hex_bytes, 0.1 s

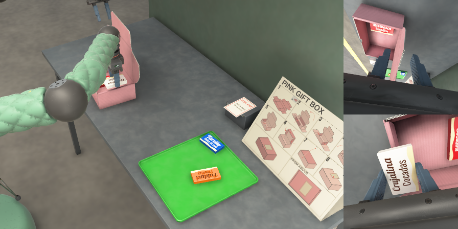R -249 952 1298, 0 100 0, -44 0 90, 54. L -322 829 1624, 23 86 -45, 89 0 46, 40. Base. Camera 1077, 0 66 75, 100 1 0

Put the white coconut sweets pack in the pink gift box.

80D90E8028078047FA87A800800800800800800A3E800800800
